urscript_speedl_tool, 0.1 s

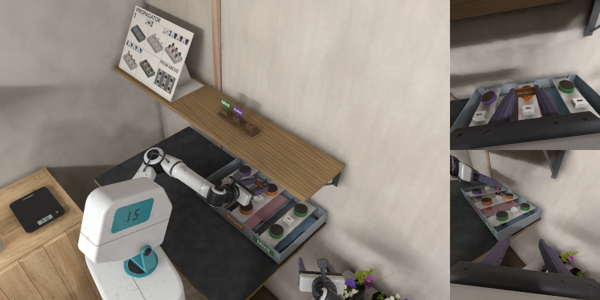R 292 1136 702, 7 57 82, 100 0 -8, 76. L 134 1118 1049, 66 43 62, 68 0 -73, 51. Base. Camera 2153, 0 66 75, 100 1 0

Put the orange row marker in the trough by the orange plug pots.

speedl(in_tool([0.000, 0.000, 0.000, 0.00, 0.00, 0.00]), a=5) # right
rq_move(104) # right
speedl(in_tool([-0.007, -0.005, -0.001, 0.00, 0.00, 0.00]), a=5) # left
rq_move(161) # left
set_base([0.000, 0.000, 0.00])
